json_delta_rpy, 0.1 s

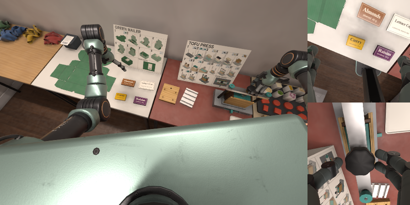R 398 -641 222, 0 0 -100, -89 47 0, 53, tips 0 -36 145, 12 34 146, -12 34 147. L 590 192 266, 0 0 -100, 0 -100 0, 126, tips 0 75 145, 12 -74 147, -12 -74 147. Base. Camera 112 -9 832, 39 -4 -92, -11 -99 0

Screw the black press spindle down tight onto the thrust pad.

{"right": {"position": {"x": -0.1, "y": -0.1, "z": -0.6}, "rotation": {"roll": 0.0, "pitch": -0.4, "yaw": -0.8}, "grip": 0.38, "thumb": {"thumb_x": 0.0, "thumb_y": 4.3, "thumb_z": 0.0}, "index": {"index_x": 0.0, "index_y": -4.8, "index_z": 0.0}, "middle": {"middle_x": 0.0, "middle_y": -4.3, "middle_z": 0.0}}}
